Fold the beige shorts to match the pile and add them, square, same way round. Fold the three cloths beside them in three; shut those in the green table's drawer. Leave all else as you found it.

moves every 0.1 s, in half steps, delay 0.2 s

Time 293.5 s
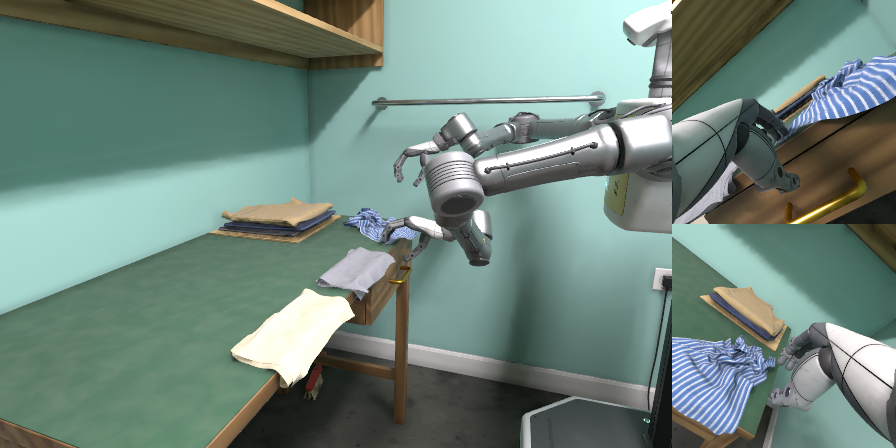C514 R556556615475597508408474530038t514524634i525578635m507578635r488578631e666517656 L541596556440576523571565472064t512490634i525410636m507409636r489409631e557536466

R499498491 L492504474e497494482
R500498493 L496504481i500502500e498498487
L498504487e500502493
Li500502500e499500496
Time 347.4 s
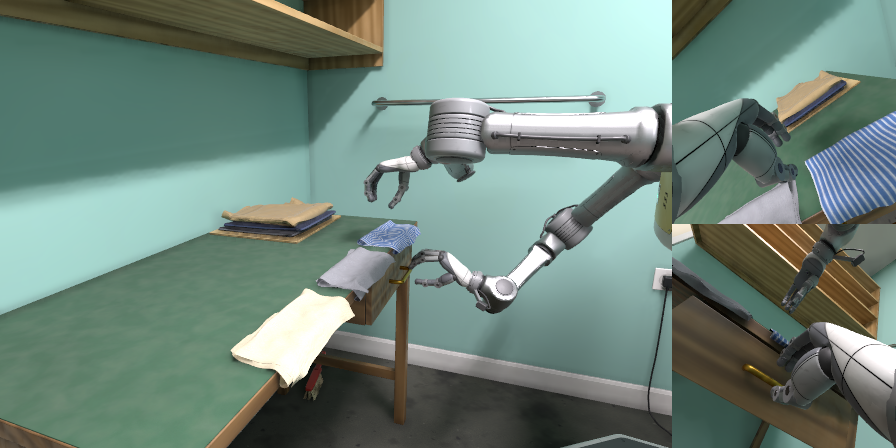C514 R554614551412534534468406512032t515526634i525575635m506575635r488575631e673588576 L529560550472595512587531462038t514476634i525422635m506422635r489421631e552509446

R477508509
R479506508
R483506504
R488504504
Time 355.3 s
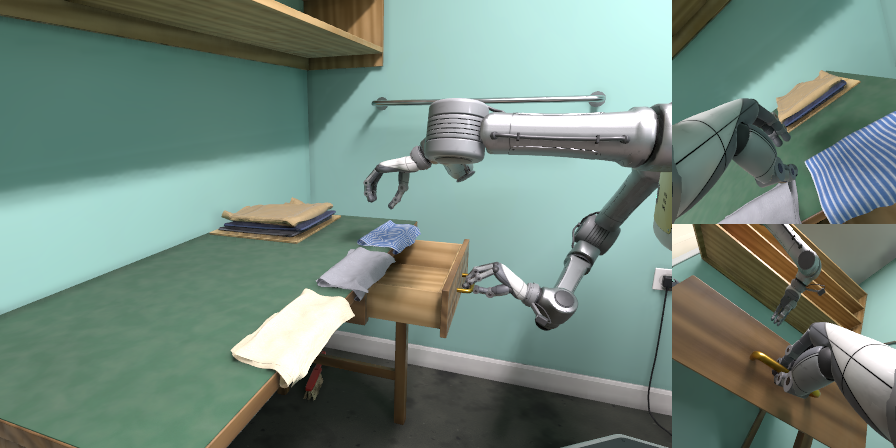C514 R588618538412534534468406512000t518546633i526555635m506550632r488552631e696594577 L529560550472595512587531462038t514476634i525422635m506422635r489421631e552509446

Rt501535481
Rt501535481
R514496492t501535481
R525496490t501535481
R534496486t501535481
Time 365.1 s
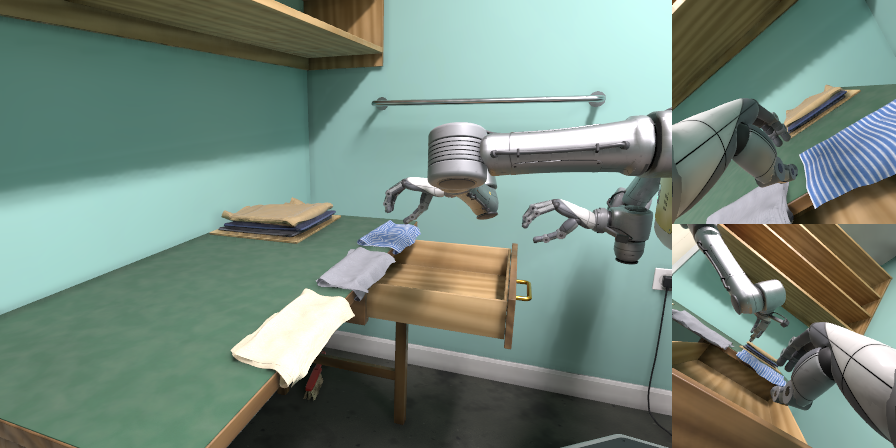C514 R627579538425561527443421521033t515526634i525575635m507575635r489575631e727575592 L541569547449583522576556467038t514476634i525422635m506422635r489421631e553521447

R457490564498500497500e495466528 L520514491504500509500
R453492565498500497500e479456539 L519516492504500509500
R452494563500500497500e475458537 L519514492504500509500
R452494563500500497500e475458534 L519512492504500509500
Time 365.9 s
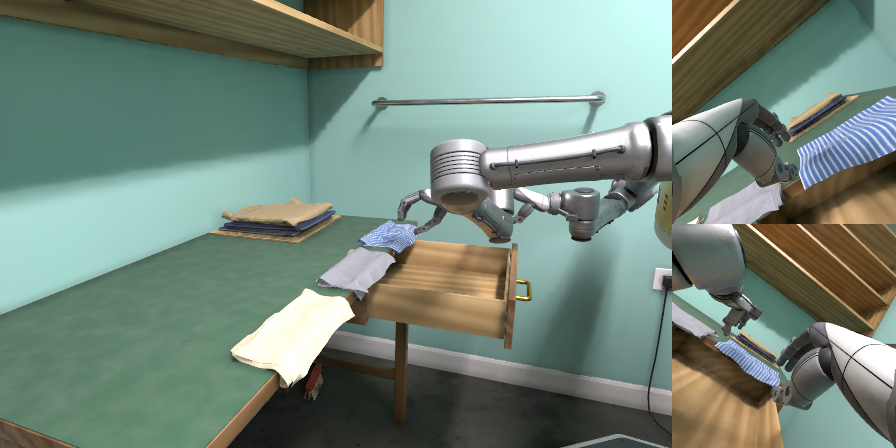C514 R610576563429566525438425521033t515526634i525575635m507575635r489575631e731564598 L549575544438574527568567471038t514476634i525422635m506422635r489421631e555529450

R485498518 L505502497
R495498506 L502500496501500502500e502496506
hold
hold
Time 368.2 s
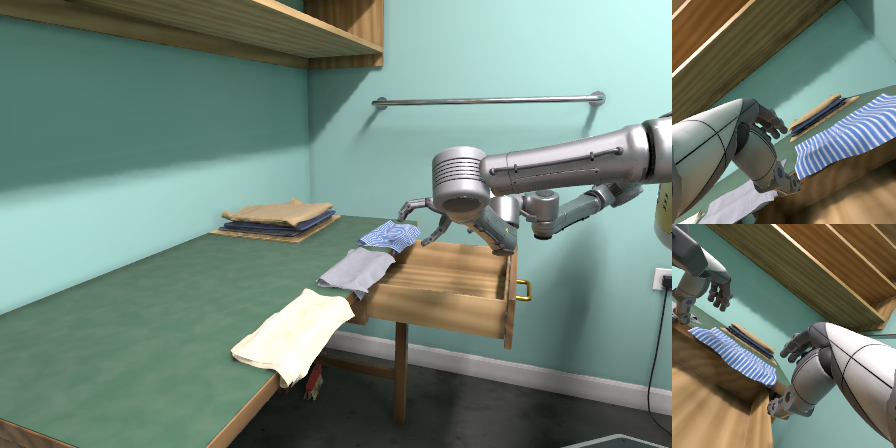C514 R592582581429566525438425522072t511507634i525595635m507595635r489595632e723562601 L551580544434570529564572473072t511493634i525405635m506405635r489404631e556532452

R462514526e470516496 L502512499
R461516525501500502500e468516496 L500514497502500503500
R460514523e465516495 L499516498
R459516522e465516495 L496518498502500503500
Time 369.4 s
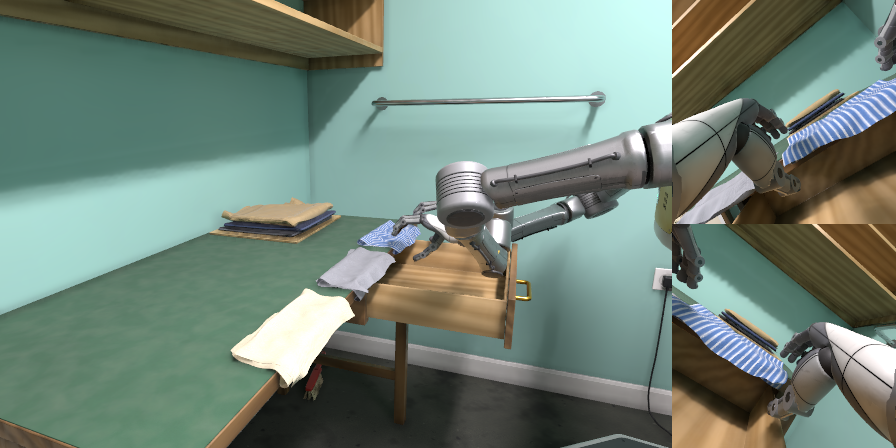C514 R566592597428565525439424521072t511507634i525595635m507595635r489596632e704571599 L546590546430565530560576475072t511493634i525405635m506405635r489404631e559539454

R462500515e458506493 L459500514
R465498513e462502495 L465498513
R473496510e469502495 L473498510
R481496504e477504495 L482498505
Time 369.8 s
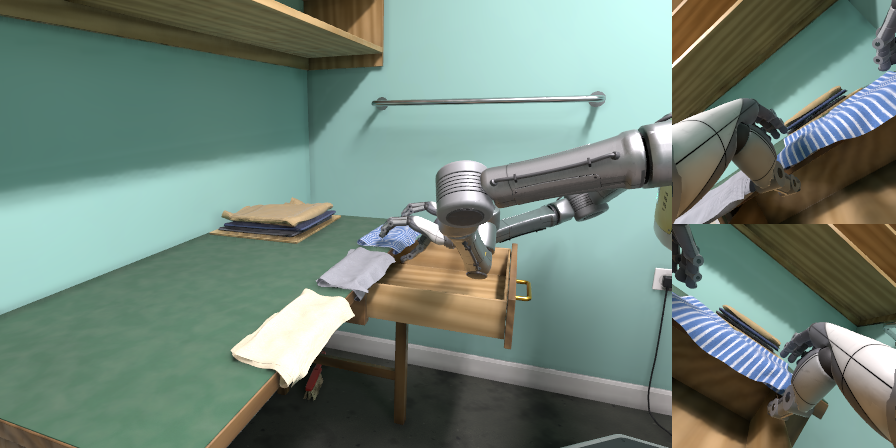C514 R557594600428565525439424521072t511507634i525595635m507595635r489596632e696573597 L538592549430564530559576475072t511493634i525405635m506405635r489404631e559539455

R491496501e485502496 L491496501
Re492502499
L500496497
L500498497
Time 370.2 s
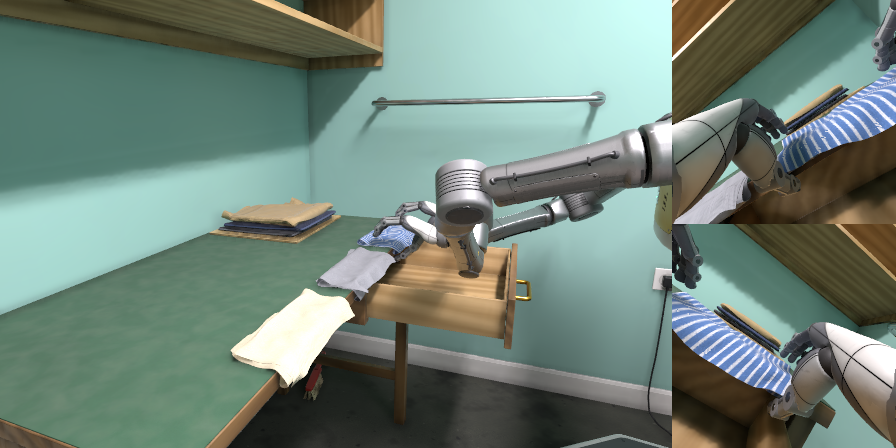C514 R554594601428565525439424521072t511507634i525595635m507595635r489596632e692573596 L534592550430564530559576475072t511493634i525405635m506405635r489404631e559538455

hold
Lr500501500
R500496497t501504500i500496500m500496500r500497500 Lt501496500i500504500m500504500r500504500
R502494496t501505500i500495500m500495500r500495500 Li500505500m500505500r500505500
R502492496i500495500m500495500 L503498498t501496500m500505500r500505500
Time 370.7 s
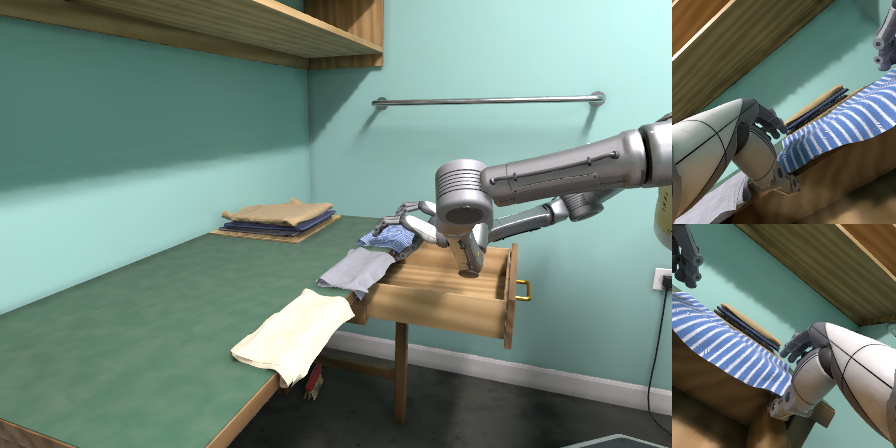C514 R554594601428565525439424521072t511507634i525595635m507595635r489596632e692573596 L534592550430564530559577475072t511493634i525405635m506405635r489405631e559538455

R502492496t501504500i500495500m500495500r500495500 Lt501496500i500505500m500505500r500505500
R503492498t501504500i500495500m500495500r500495500 L505496497t501496500i500505500m500505500r500505500
R505492497i500495500m500495500r500495500 Lt501496500i500505500m500505500r500505500
R505492497t500499500i500495500m500495500r500495500 L504496495t501496500i500505500m500505500r500505500
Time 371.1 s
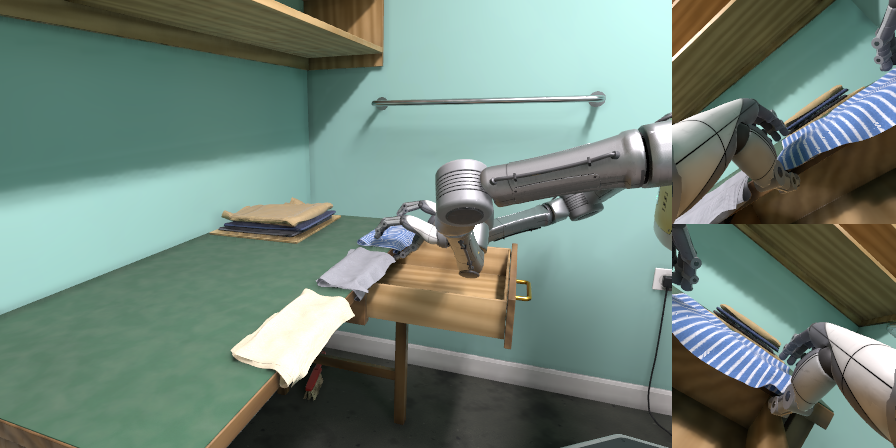C514 R554593601428565525439424521060t512512634i525588635m507589635r489589632e692572597 L534592550430564530559577475060t512488634i525411635m506411635r489411631e559538455

R504492495i500495500m500495500r500495500 L504496495t501496500i500505500m500505500r500505500
R504492495i500495500m500495500r500495500 L505496497t501496500i500505500m500505500r500505500
R505492494i500495500m500495500r500495500 L505494497t501496500i500505500m500505500r500505500
R507492495i500495500m500495500r500495500 L507492495t501496500i500505500m500505500r500505500
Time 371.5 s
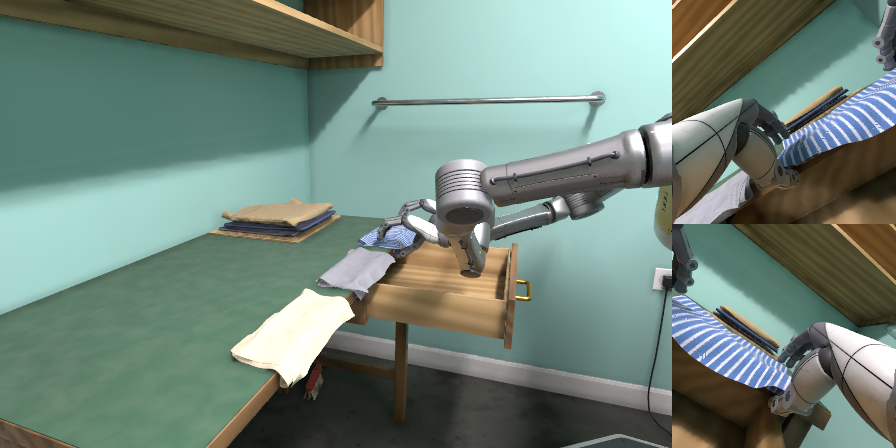C514 R555592601428565525439424521054t512512634i525582635m507582635r489583632e693572597 L535591550430564530559577475049t513483634i525418636m506418635r489418631e558538455

R508492494i500495500m500495500r500494500 L508492494t501496500i500505500m500505500r500505500
R507492495i500495500m500495500r500494500 L507492495t501496500i500505500m500505500r500505500
R507492495i500495500m500495500r500494500 L507492495t501496500i500505500m500505500r500505500
R505492497i500495500m500495500r500494500 L505492497t501496500i500505500m500505500r500505500
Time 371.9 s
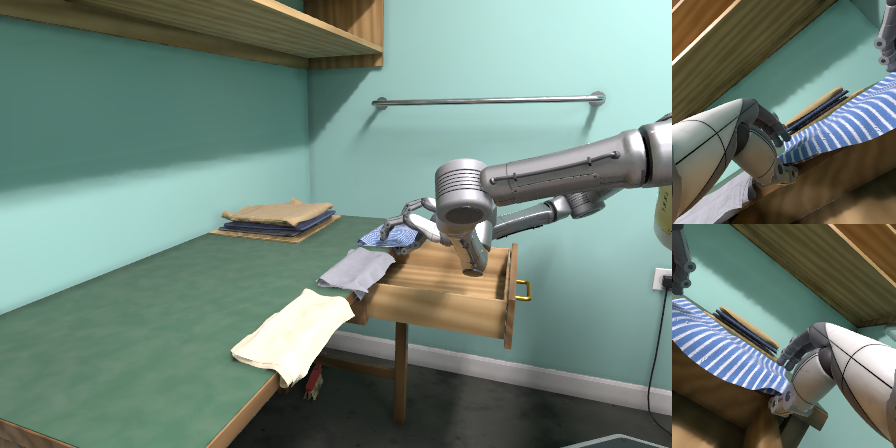C514 R556590600428565525439424521048t512512634i525575635m507576635r489576632e694571598 L536590550430564530559577475038t514479634i525424636m506424635r489424631e558538454

R507492495i500495500m500495500r500494500 L505492497t501496500i500505500m500505500r500505500
R504490495i500495500m500495500r500494500 L505492497t501496500i500506500m500505500r500505500
R504492495i500494500m500495500r500494500 L504494495t501496500i500506500m500505500r500505500
R502492496i500494500m500495500r500494500 L504494495t501496500i500506500m500505500r500505500
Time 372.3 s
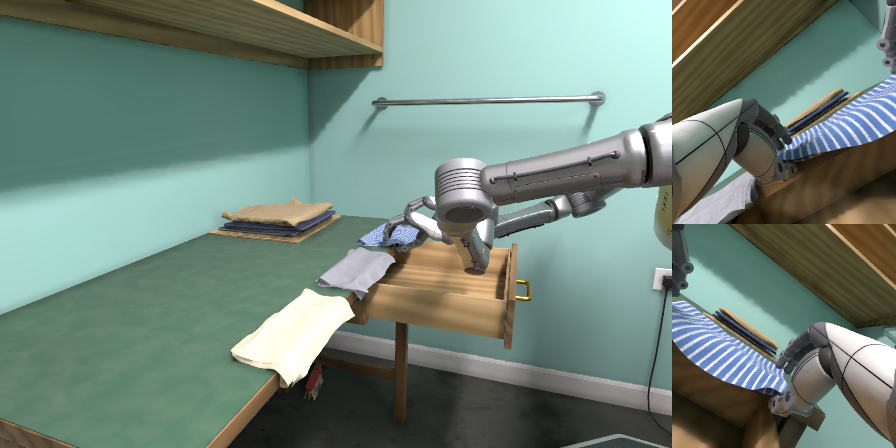C514 R557589600428565525439424521042t512512634i525569636m507570635r489569632e695570599 L537589549430564530559577475027t515474634i525430636m506431635r489430631e558537454

R505494497i500494500m500495500r500494500 L504494495t501496500i500506500m500505500r500505500
R503492498i500494500m500495500r500494500 L503492498t501496500i500506500m500505500r500505500
R503494498i500494500m500495500r500494500 Lt501496501i500506500m500505500r500505500
R500494497i500494500m500495500r500494500 L502494499t501496501i500506500m500505500r500505500
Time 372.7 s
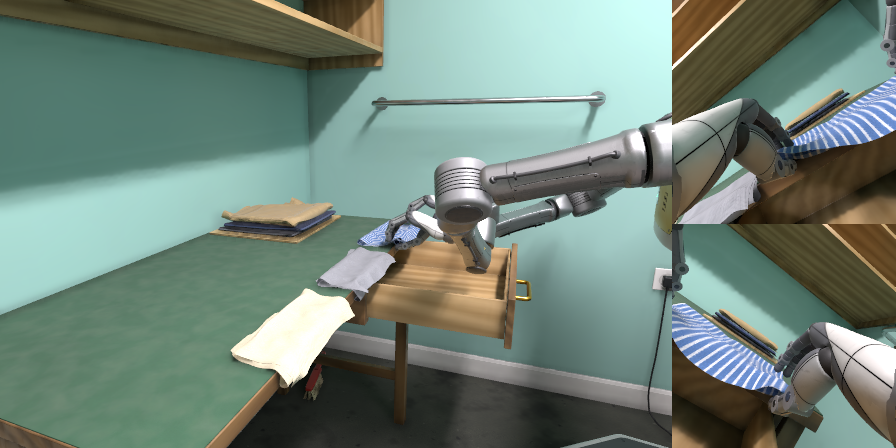C514 R558588600428565525439424521035t512511634i525562636m507563635r489561632e695570599 L538588549430564530559577475016t515469634i525438636m506437636r489437631e558537454

Ri500494499m500495500r500494499 Lt501495500i500507499m500506499r500505500
R500494497i500493499m500495500r500495499 Lt501493500i500507499m500506500r500505500
R502496496m500495500 Lt501493500m500505500r500505500
Rm500495500 Lt501492500m500505500r500505500
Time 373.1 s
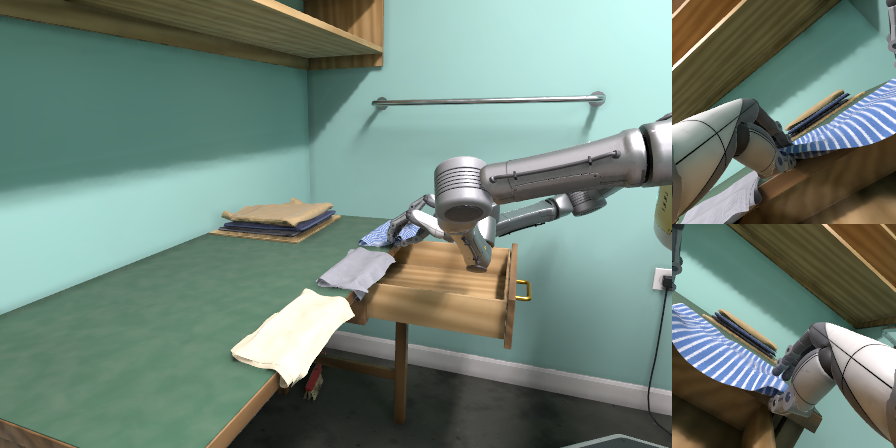C514 R558588600428565525439424521028t512511634i525554635m507557635r489553631e695569599 L538588549430564530559577475004t516465635i525445636m506443635r489443631e558537454

R500498497t502516499i499498499m500498499 Lt502483495i497509497m500505497
Rt503532495i497491496m499495497 Lt505465486i495517492m499510494
Rt505546487i494482491m499490494 Lt507451475i492525487m499515492
Rt505543483i493480489m499487494 Lt507451473i492528485m499515492
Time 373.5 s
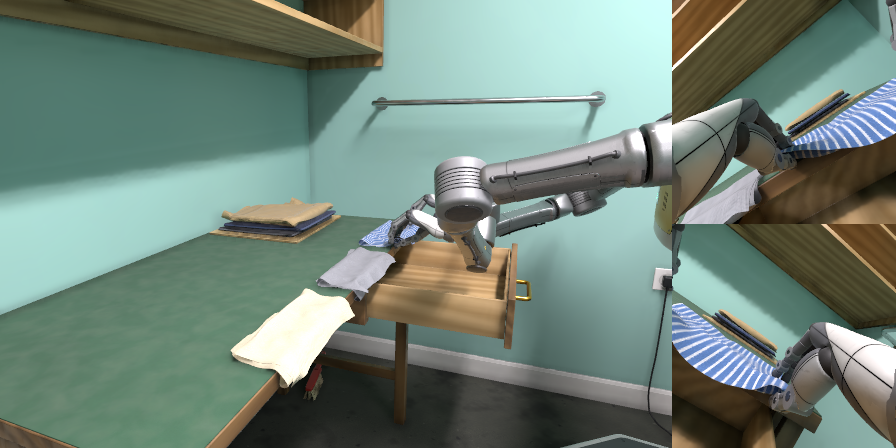C514 R558588600428565525439424521015t514520634i525550634m507552635r489551631e695569599 L538588549430564530559577475003t516465636i525445636m507446636r489448631e558537454

Rt504538483 Lt507453474
Rt505539482 Lt507453474
Rt505540481m499488493 Lt507453474
Rt505541481 Lt507454474
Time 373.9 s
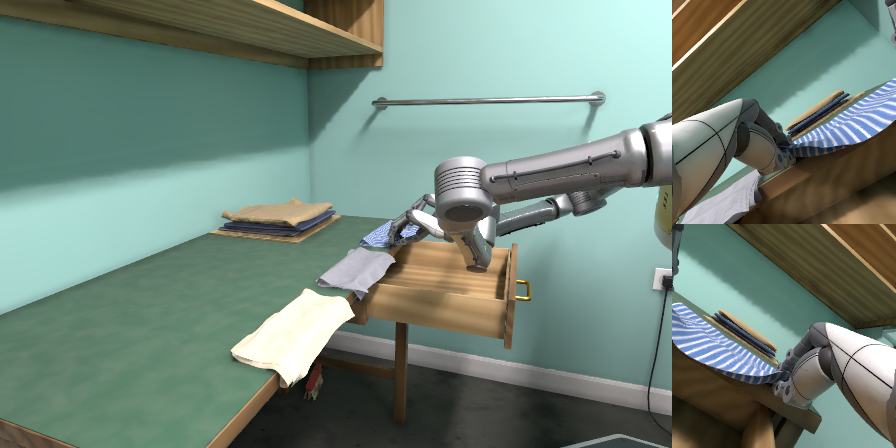C514 R558587600428565525439424521000t516532633i524547633m506550635r489551631e695569599 L538588549430564530559577475000t517461635i526445636m506446636r489449631e558537454

Rt505541481 Lt507454474
Rt505541481 Lt507454474
Rt505541481 Lt507454474
R502496496t505541480 L502496496t507454474
R505490497t505541480e497488507 L507490495t507454474
R509480496499500498500t505541480 L510480493499500498500t507454474
R515472494499502496500t505541480 L514472492498500497500t507454474e494478499
R519468489499500496500t505541480 L519468489498500494500t507454474e493476497
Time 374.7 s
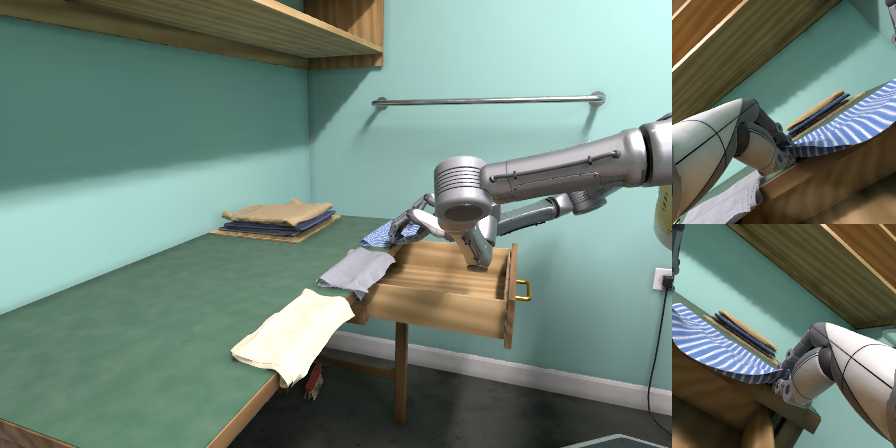C514 R559587599428565525439424521000t516533633i524548633m506551635r489551631e695568600 L539587549430564530559576475000t517461635i526445636m506446636r489449631e558536454

R522466489498500494500t505541480 L522468487498500494500t507454474e494480495
R522468487498500494500t505541480 L521468485498500494500t507454474e494482495
R523470484498500494500t505541480 L521472485497500495500t507454474
R522472482498500494500t505541480 L522474482497500495500t507454474
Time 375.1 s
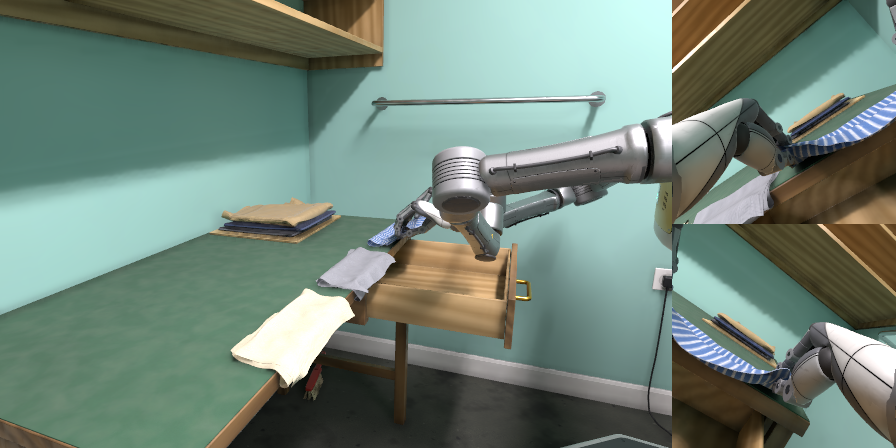C514 R563581598430568524436426522000t516533633i524548633m506551635r489551631e698562604 L543581547432568530562574473000t517461635i526445636m506446636r489449631e556532453

R522476479497500492500t505541480 L522476479497500492500t507454474
R523482474497500492500t505541480 L522482475497498492500t507454474
R520490469498500490500t505541480 L521490471497500492500t507454474
R516498467498500490500t505541480 L517500466496500491500t507454474e493492483
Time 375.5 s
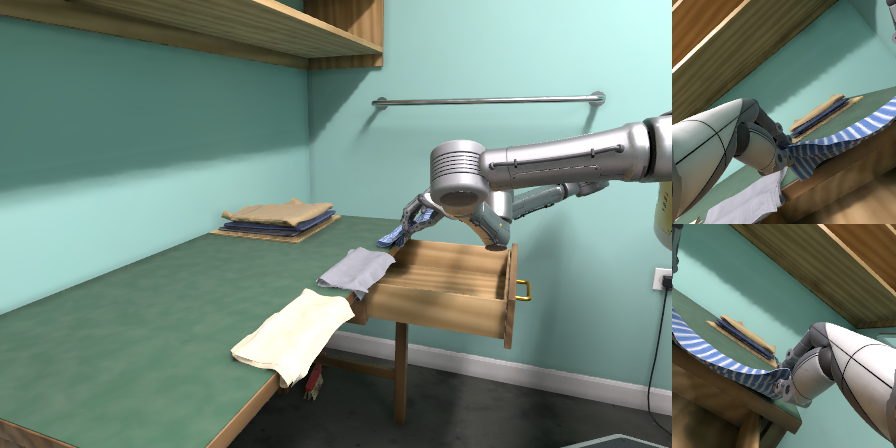C514 R567576595434571523433430524000t516533633i524548633m506551635r489551631e700555607 L547576543436571528565570472000t517461635i526445636m506446636r489449631e555529451

R510502466498500490500t505541480 L511504463496500491500t507454474e491494477
R506506464496500491500t505541480 L505506465496500491500t507454474
R497512465496500488500t505541480 L497512468495500489500t507454474
R492518471496500488500t505541480 L492520471495498489500t507454474
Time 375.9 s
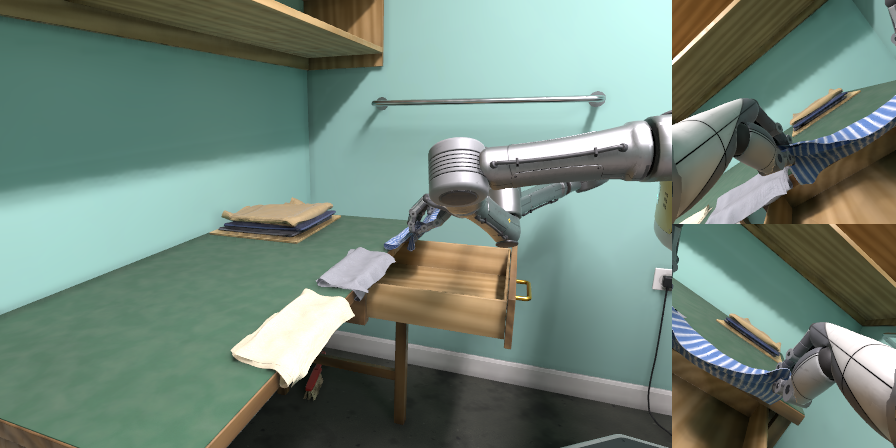C514 R570577588439576522428435525000t516533633i524548633m506551635r489551631e700552608 L550576537440576526569565470000t517461635i526445636m506446636r489449631e553527447

R491524477498500490500t505541480e473502497 L491526477496498491500t507454474
R493526480497500492500t505541480e478506496 L495528482496500491500t507454474
R494530485497500492500t505541480e479508495 L494530485496500491500t507454474
R494532487496500491500t505541480 L495532486496500491500t507454474
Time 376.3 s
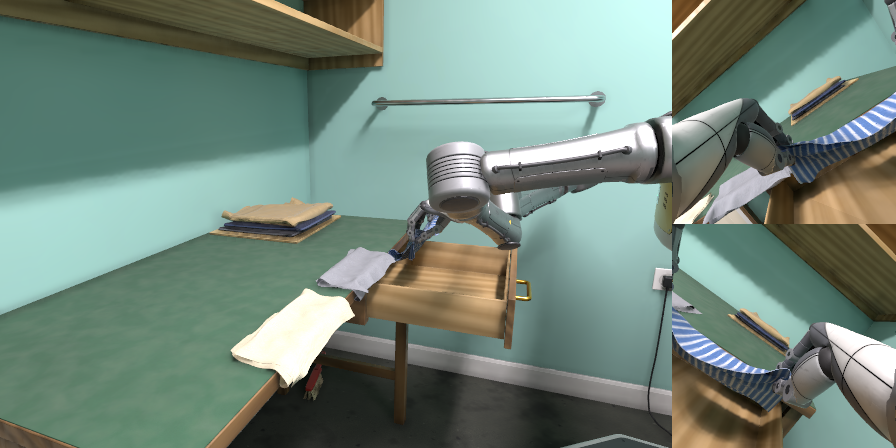C514 R569581583445581520424441527000t516533633i524548633m506551635r489551631e695552608 L549581532446581523574559468000t517461635i526445636m506446636r489449631e552529441

R493532490496500491500t505541480 L493532490497500492500t507454474e499512488
R493530493497500492500t505541480 L493532493497500492500t507454474e500508493
R492528496498500494500t505541480 L492528496498500494500t507454474e500506497
R493524497498500494500t505541480 L493524497498500494500t507454474
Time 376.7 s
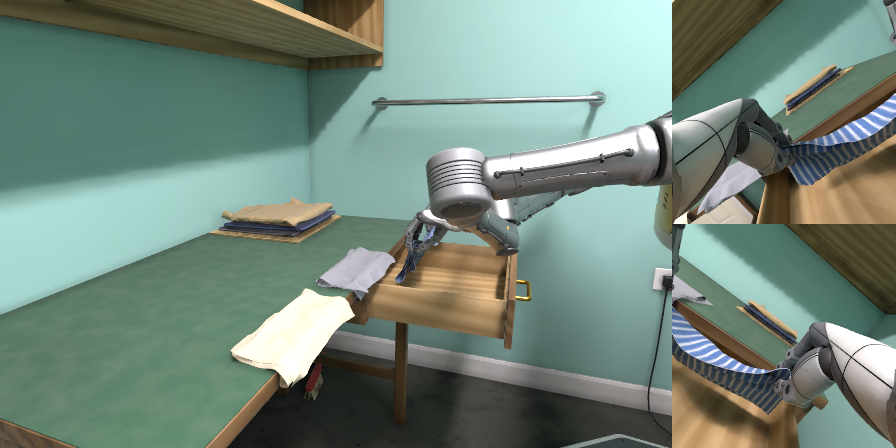C514 R568588581450585518420447528000t516533633i524548633m506551635r489551631e692554607 L548588530451584521578554467000t517461635i526445636m506446636r489449631e551531438

R494518499499500496500t505541480 L494518499t507454474
R497510500500500497500t505541480 L496512498t507454474
Rt505541480 L499506498499500498500t507454474
Rt505541480 Lt507454474
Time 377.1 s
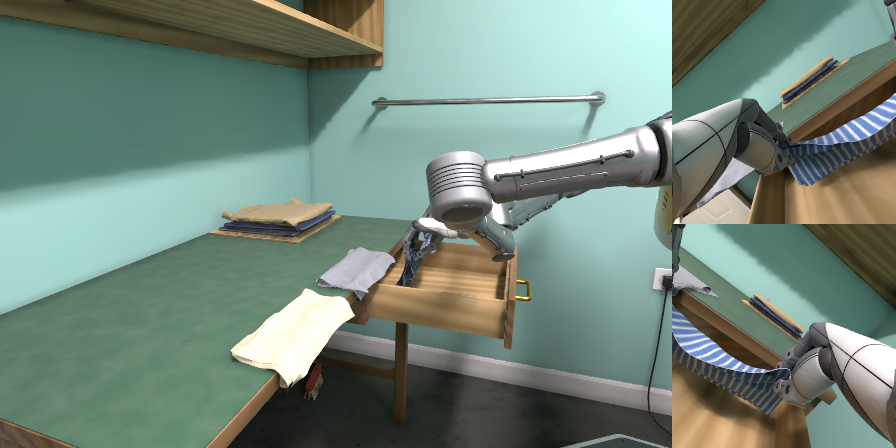C514 R567593581453586517418450529000t516533633i524548633m506551635r489551631e690555606 L547593530454586520579551466000t517461635i526445636m506446636r489449631e551533437

Rt505541480 L502496499t507454474
Rt505541480 Lt507454474
Rt505541480 Lt507454474
Rt505541480 Lt507454474
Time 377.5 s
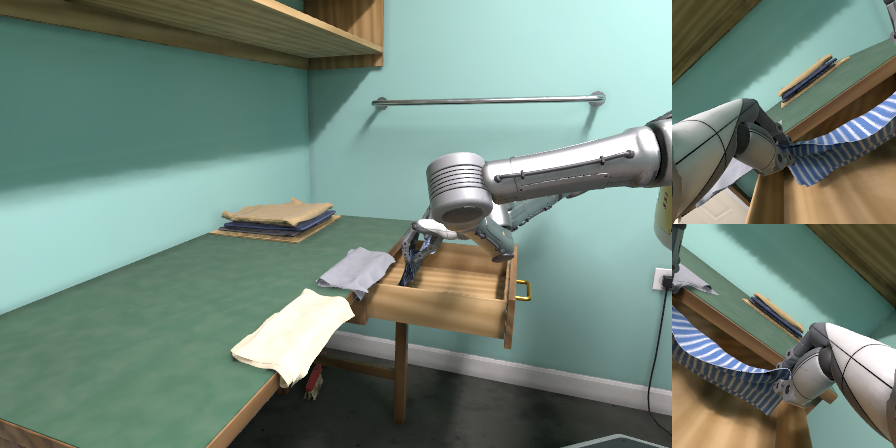C514 R567594581453587517418450529000t516533633i524548633m506551635r489551631e690556606 L547594530454587519580550466000t517461635i526445636m506446636r489449631e552533437

R496502498t505541480 L496502498t507454474
R492506499t505541480 L492506499501500502500t507454474
R486512498501500502500t505541480 L486514498502500503500t507454474
R484518499501500504500t505541480 L484520499502500503500t507454474
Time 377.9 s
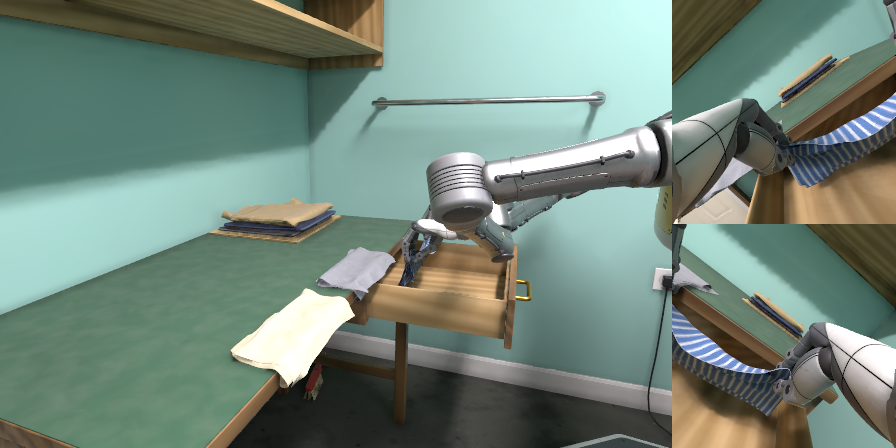C514 R566594581453587517418450529000t516533633i524548633m506551635r489551631e689556606 L546594530454587519580550466000t517461635i526445636m506446636r489449631e552533437

R488524496501500504500t505541480 L489524498502500503500t507454474
R493528497t505541480 L495526496t507454474e504514502
R502528496t505541480 L501528494t507454474
R507526495t505541480 L507526495499500498500t507454474
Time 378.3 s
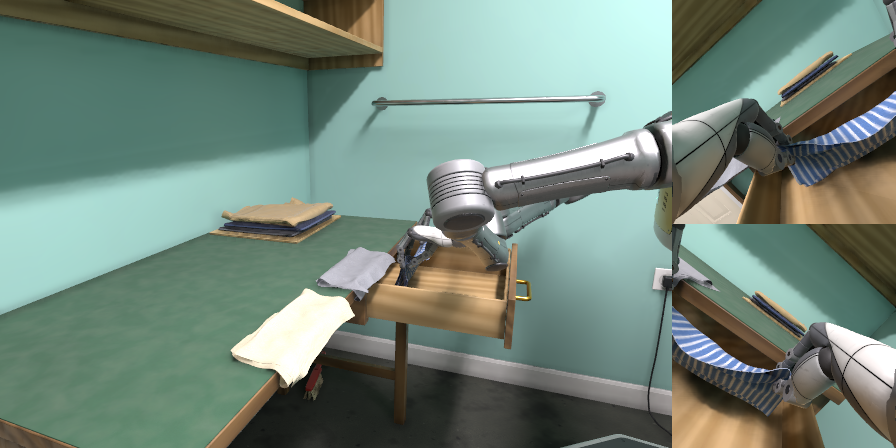C514 R563599581451586517419448528000t516533633i524548633m506551635r489551631e688560604 L543599530452585520579552466000t517461635i526445636m506446636r489449631e552536437

R513522494499500496500t505541480e502504499 L513524494499500496500t507454474
R520518491498500494500t505541480e502496503 L519518492498500494500t507454474
R524514488498500494500t505541480 L524516488497500492500t507454474
R525514490498500494500t505541480 L525512490497500492500t507454474
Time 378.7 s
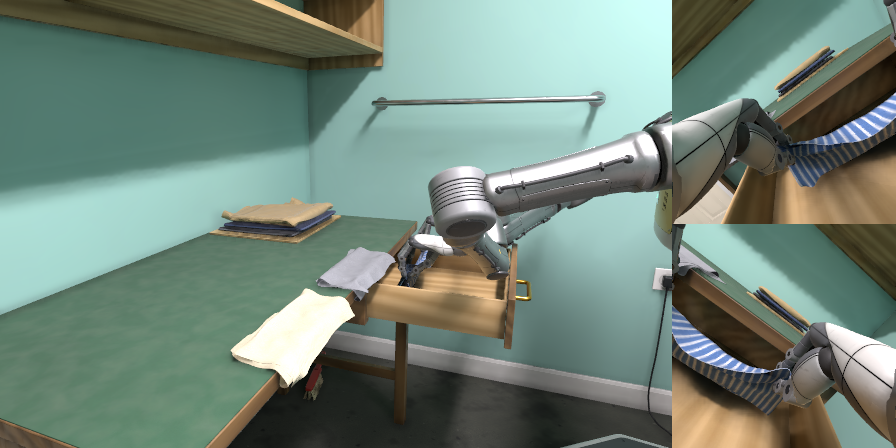C514 R565604580452586517419450529000t516533633i524548633m506551635r489551631e689563602 L545604529453586520579551466000t517461635i526445636m506446636r489449631e553539437

R524516488497500492500t505541480 L524514488497500492500t507454474
R522518489496500491500t505541480 L522516489497500492500t507454474e502504503
R520518491498500490500t505541480 L520518491497500492500t507454474
R520516491499500491500t505541480 L520518491497500492500t507454474
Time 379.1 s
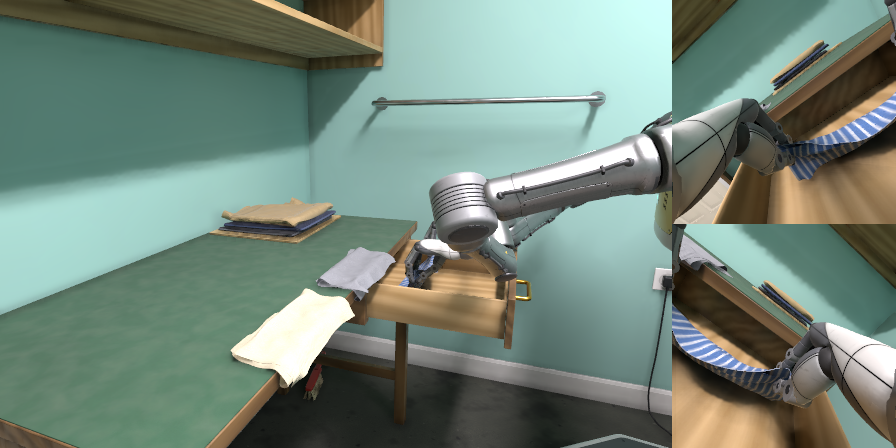C514 R570608578457589515416454530000t516533633i524548633m506551635r489551631e691563603 L550608527458589518582546465000t517461635i526445636m506446636r489449631e553541436

R519516489497500492500t505541480 L522520489496500491500t507454474
R519518489496500491500t505541480 L522518489496500491500t507454474
R520518491498500490500t505541480 L520518491496500491500t507454474
R522518489498500490500t505541480 L519518489497500492500t507454475
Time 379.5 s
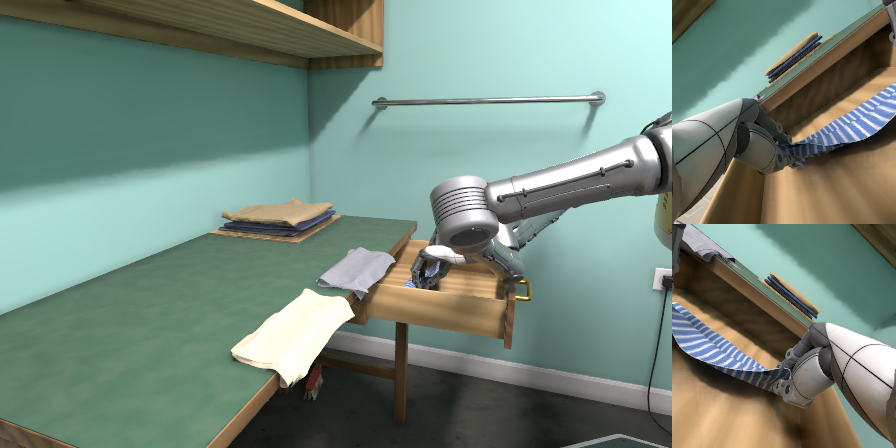C514 R574612576462592513414460531000t516533633i524548633m506551635r489551631e692562603 L554612526464592516584540464000t517461635i526445636m506446636r489449631e554543437

R522516489496500491500t505541480 L519518489497500492500t507454475
R522516489496500491500t505541480 L522516489496500491500t507454475
R523514491499500491500t505541480e502492503 L523514491496500491500t507454475e502504503
R524514488499500491500t505541480e502492503 L525514490497500492500t507454475e500502503
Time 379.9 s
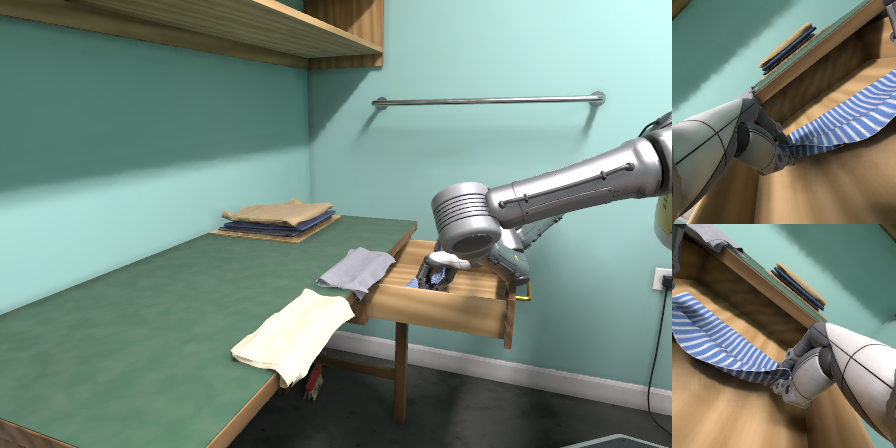C514 R578616575468594511411467531000t516533633i524548633m506551635r489551631e693562603 L558616524469594514587534463000t517461635i526445636m506445636r489449631e555546436

R524510488497500492500t505541480e502494503 L524512488495500493500t507454475
R522508489497500492500t505541480e504498502 L522510489495500493500t507454475
R517504493t505541480e504498502 L517504493t507454475
R513504494498500497500t505541480e501498502 L513502494499500496500t507454475
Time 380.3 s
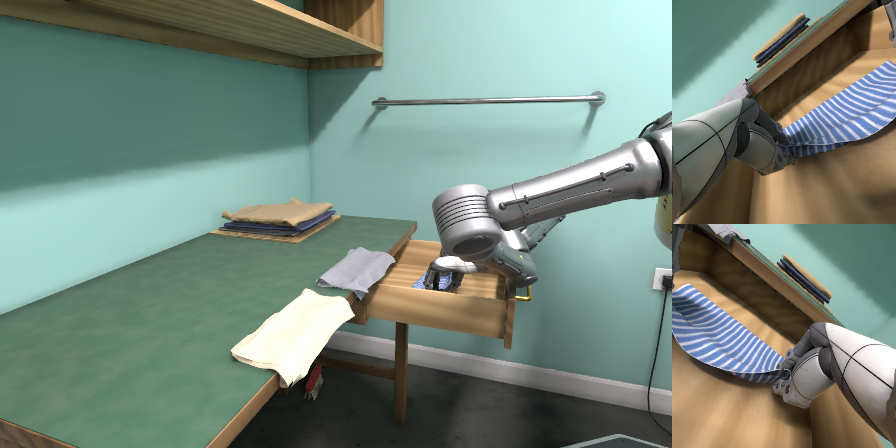C514 R583619573474596509409472532000t516533633i524548633m506551635r489551631e695561604 L563619522474596511588528462000t517461635i526445636m506445636r489449631e555547436

R508502494t505541480 L508502494t507454475
Rt505541480 Lt507454475
Rt505541480 Lt507454475
Rt505541480 Lt507454475
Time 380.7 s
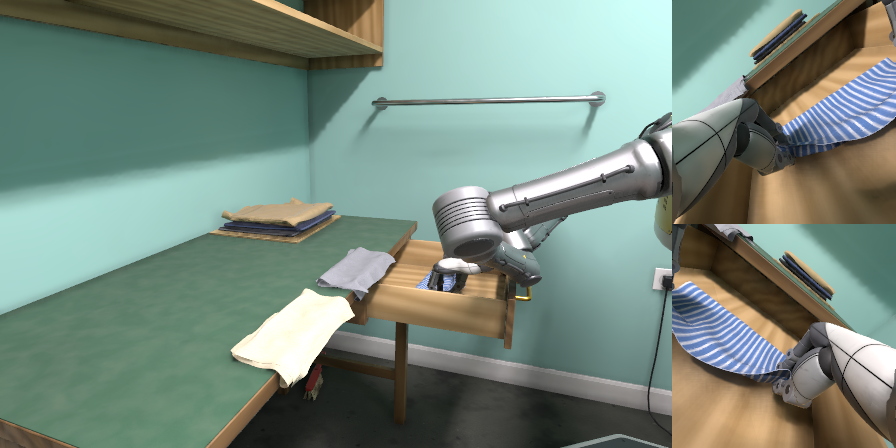C514 R586620572476597508409474532000t516533633i524548633m506551635r489551631e696560604 L566620521477597510589526462000t517461635i526445636m506445636r489449631e555548436

Rt505540481 Lt507454475i491527486
R502498499502500499500t503532487i496489494m500495496r499506502 L503498498t504464483i494518491m500508494r500494501
R505496497500500497500t500509498i501512502m500513500r499520502 L505496497499500498500t500493496i499495500m501487500r500485501
R507496495t497486501i503532503m500534502r500533502 L507496495t497519499i500475500m501478499r500469500
R507496495499500498500t496478502i500534501m499528501r500524499 L507496495499500498500t496527500i500470500m500474499r500474500
R507496495498500497500t496478501m499517499r501511498 L507498495499500496500t495528501i499477499m500480499r500485499
R507496495499500496500t498491500i498511499m500508498r500506498 L507498495t498512500i499489499r500492499
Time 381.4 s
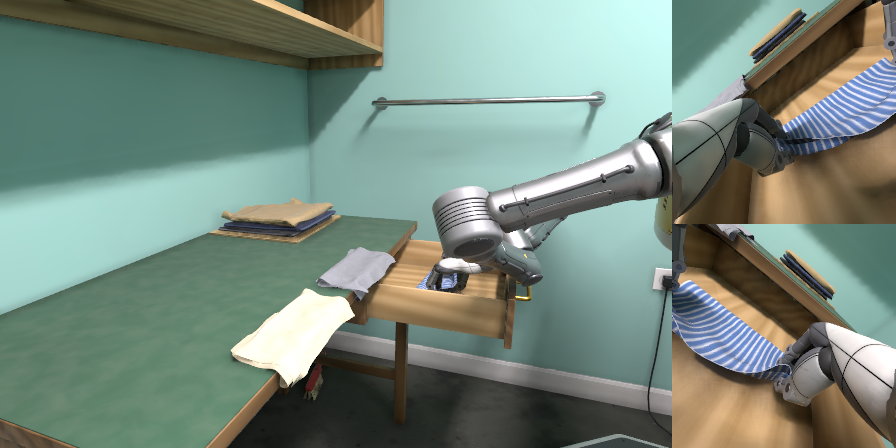C514 R586620572477597508409475532010t516537632i526560636m507565636r488570633e696560605 L566620521477597510589525462007t517460633i526438636m507434636r489433632e555548436

R507496495499500496500 L507496495499500496500t500502500i499497499
R507496495m500503500 L507496495r500497500
R507496495498500497500 L507496495498500497500
R507496495 L507498495
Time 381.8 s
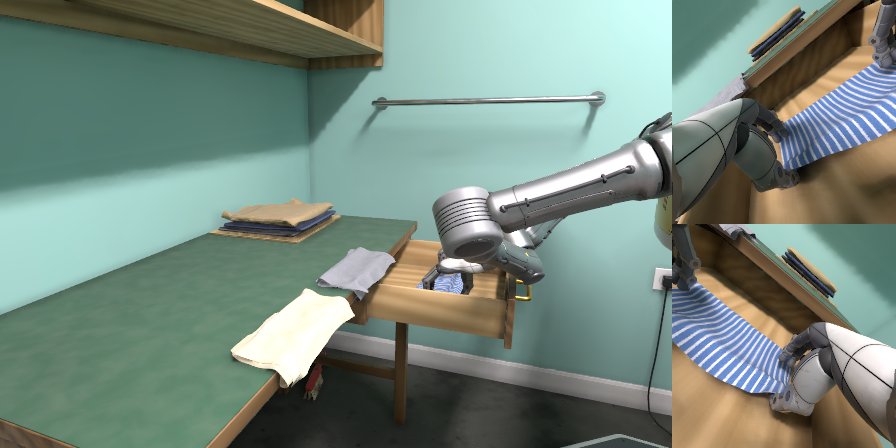C514 R588620571479598507408478532054t513516634i525586636m507585635r489585631e696559605 L568620520480598509590522462055t513485634i525414635m507414635r489415631e555548435

R507496495500500497500 L507496495498500497500
R508498497500500497500 L508498497
R508496497499500496500 L508496497500500497500
R508496497 L508498494499500496500
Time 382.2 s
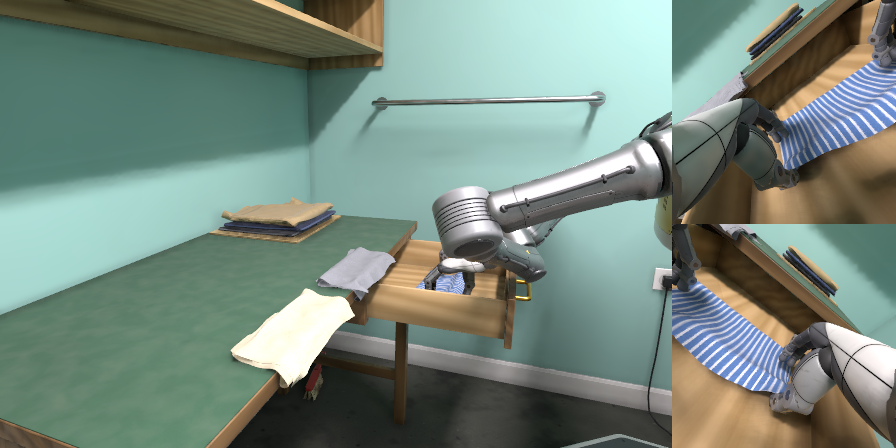C514 R589620571481598507408480533054t513516634i525586635m506586635r489586631e696558606 L569620520482598508590520461054t513484634i525414635m507414635r489414631e555547435

R507496495499500496500 L507498495
R508498494 L507498495498500497500
R507496495498500497500 L507496495
R507498495498500497500 L507496495499500498500
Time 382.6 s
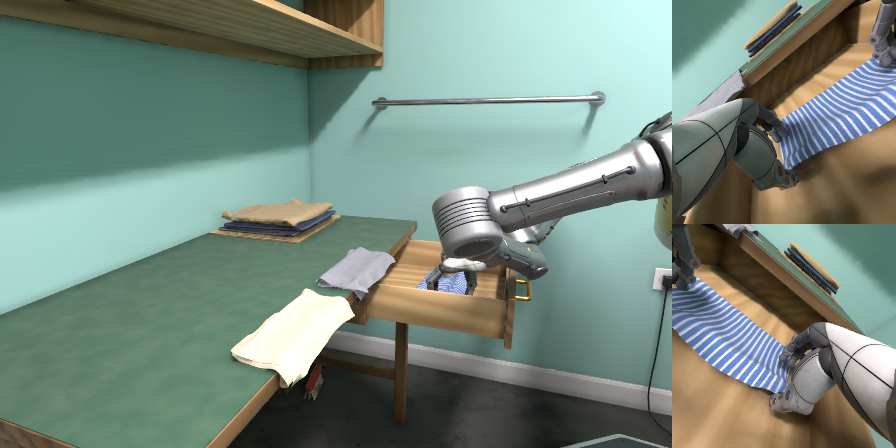C514 R590619570484598506407483533054t513516634i525586635m506586635r489586631e696557606 L571619519484599507591517461054t513484634i525414635m507414635r489414631e555547435

R507496495 L507498495499500496500
R508496494500500497500 L507496495
R508486494499500496500 L508486494
R508474494 L509474496499500498500e495482503
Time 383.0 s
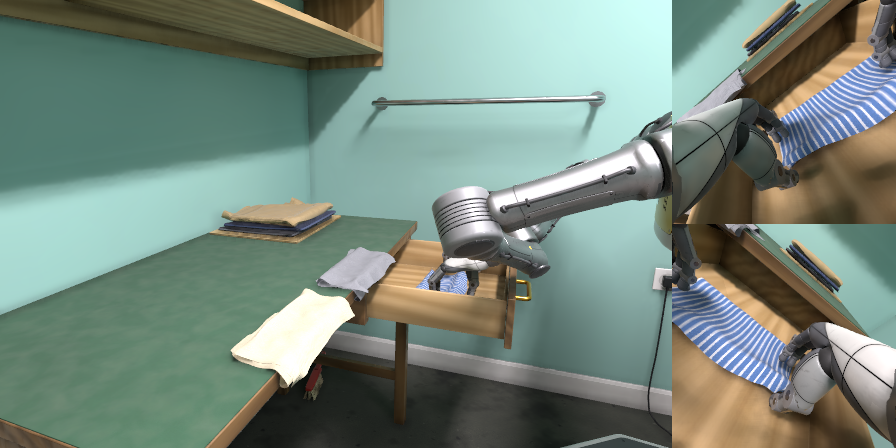C514 R592619570486599505407485533054t513516634i525586635m506586635r489586631e696556607 L572619519486599506591515461054t513484634i525414635m507414635r489414631e555547435

R507458495500500500500 L507460495e493474505
R503446498502500503500 L503446498501500502500e491466504
R497440500503500508500 L497442500503500508500
R488440501505500511500e497474510 L491440501505500511500
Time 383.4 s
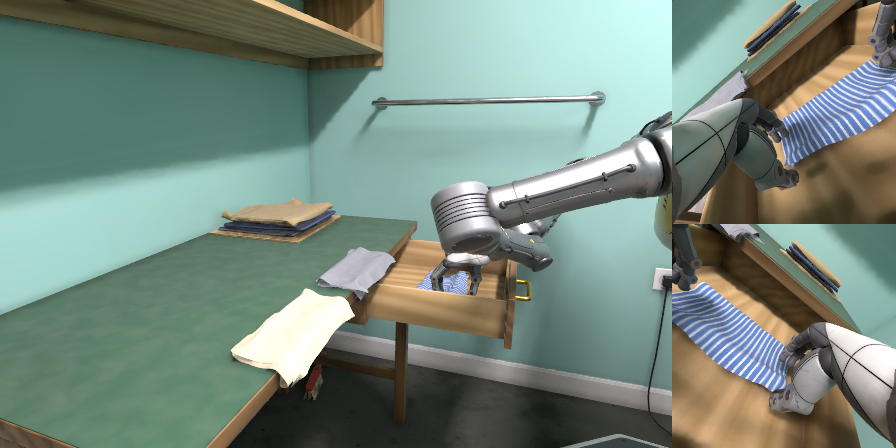C514 R593615569487599504407487533054t513516634i525586635m506586635r489586631e696553608 L573615518488599505591513461054t513484634i525414635m507414635r489414631e554544435

R485442503506500515500 L485442503506500515500
R482442503505500518500 L482442503508500519500
R482444503507500520500 L481444501509500520500e495476503
R480444499508500521500 L480446499509500520500e494472502
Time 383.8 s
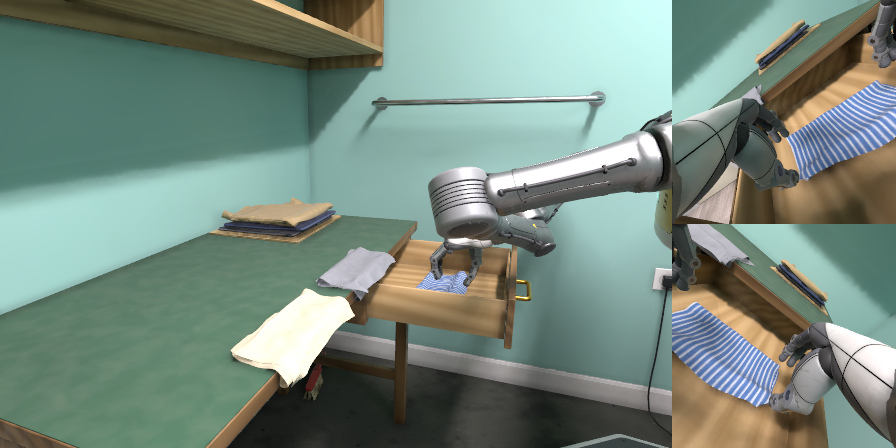C514 R591603570480598507408479532054t513516634i525586635m506586635r489586631e696548610 L571603519481598509590521461054t513484634i525414635m507414635r489414631e552538435

R479450498509500520500 L479450498508500519500e496476501
R479458498508500519500 L479456498507500517500e496480498
R482468498505500514500 L483468497506500515500e495484496
R485474496502500510500 L486476498505500511500e497484500
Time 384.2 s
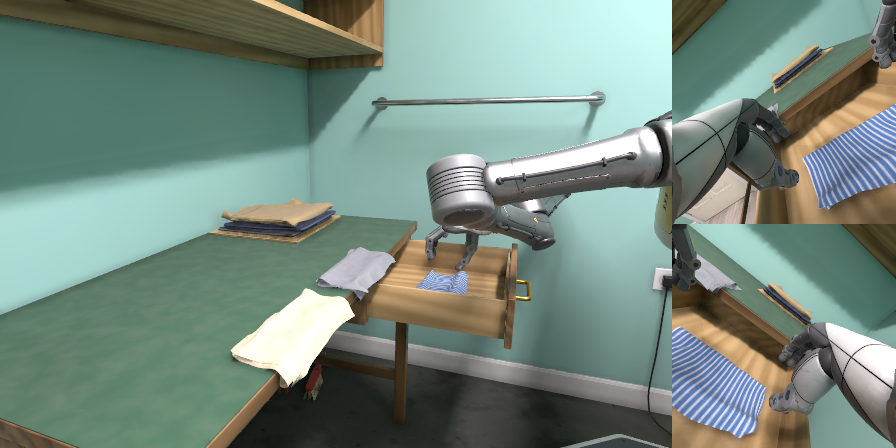C514 R587592570466593512412464531054t513516634i525586635m506586635r489586631e697548610 L567592519467593514586536463054t513484634i525414635m507414635r489414631e551533436

R492484496503500508500 L492484499e499492498
R498492497 L496492498501500502500e500496500
hold
hold
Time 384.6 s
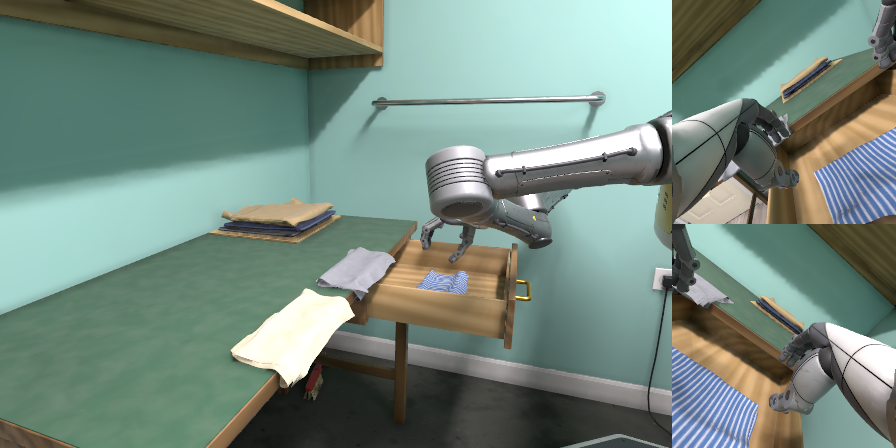C514 R583586570459590515415456530054t513516634i525586635m506586635r489586631e696549609 L563586519460590517583543464054t513484634i525414635m507414635r489414631e551530435

R490492485501500502500t500499500i500501500m500501500r500501500 L491494484502500503500t500501500i500499500m500499500r500499500
R479488471502500506500t499496500i500504500m500504500r500504500 L481490469503500508500t499505500i500496500m500496500r500495500
R468484454504500512500t499493500i500508500m500508500r500508500 L467486450505500511500t499508500i500492500m500492500r500492500
R461484442506500515500t499492500i500508500m500508500r500508500e444540476 L457484440508500514500t499508500i500492500m500492500r500492500e489482436
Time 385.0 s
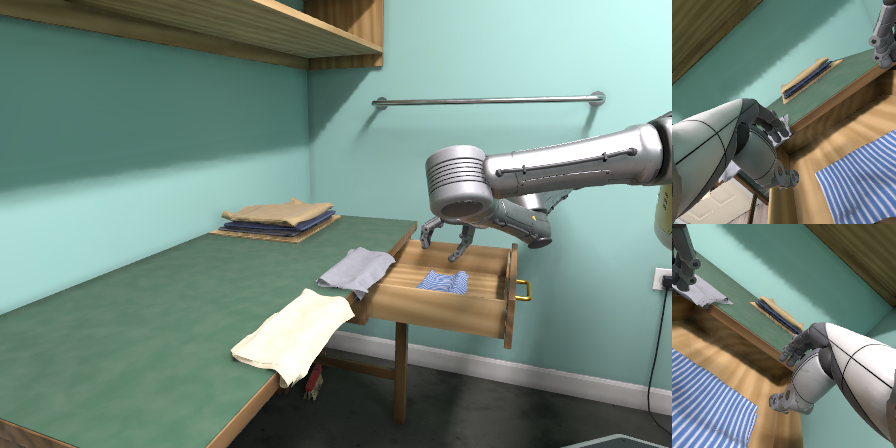C514 R583586570458590515416456530054t513516634i525586635m506586635r489587631e695550609 L563586519459590518582544464054t513484634i525414635m507414635r489414631e550530434

R458488437507500517500m500506500e435542470 L456486433506500515500e490480431
R455492436506500515500 L456492433506500515500e495484430
R455498436506500515500 L456500433506500515500r500499500e497488426
R457500435506500515500 L456502433508500514500e501488428
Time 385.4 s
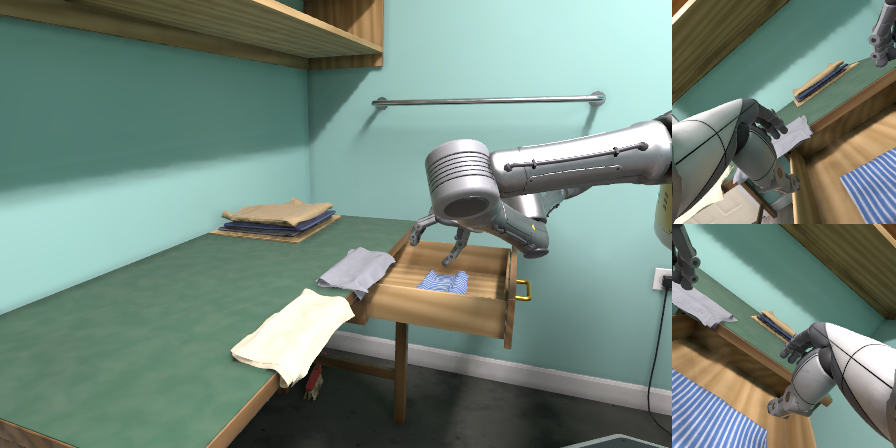C514 R575583559450585518420447528071t512508634i525595636m506594635r488595631e684557604 L554583508451585521578553466071t511493634i525405635m507405635r489405631e548527422

R458504434506500515500 L454504432508498514500e503492424
R457504435506500515500 L456504433506498515500e506496425
R457504435506498515500 L456506433506500515500e508490428
R458506434505498514500 L457508432505500514500e512490433
